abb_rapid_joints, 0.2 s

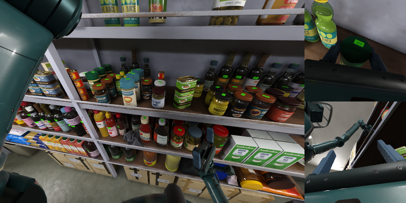R joints -1 7 -16 88 -9 89 -139, 358 -128 1114, 2 29 96, 84 -53 14, 105. L joints 132 -2 -70 36 50 -91 -137, 609 84 1598, 88 21 -43, 24 -97 1, 66. Torso joints 495. Base. Head 10 35. Camera 116 15 1440, 81 14 -57, 17 -98 0
T_ROB_R: MoveAbsJ [-0.7,7.3,-15.6,87.6,-8.8,89.3,-139.3], vmax, fine, tool0;
T_ROB_R: g_MoveTo 105.4;
T_ROB_L: MoveAbsJ [131.6,-2.1,-69.6,35.8,50.3,-90.5,-137.4], vmax, fine, tool0;
T_ROB_L: g_MoveTo 65.8;
Set_torso [494.6];
Set_base [0.0,0.0,0.0];
Set_head [10.0,35.0];

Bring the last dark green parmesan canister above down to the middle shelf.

T_ROB_R: MoveAbsJ [-0.7,7.3,-15.7,87.7,-8.8,89.3,-139.4], vmax, fine, tool0;
T_ROB_L: MoveAbsJ [131.2,0.7,-69.6,41.3,50.1,-92.5,-135.4], vmax, fine, tool0;
T_ROB_L: g_MoveTo 56.2;
Set_base [0.0,0.1,0.0];
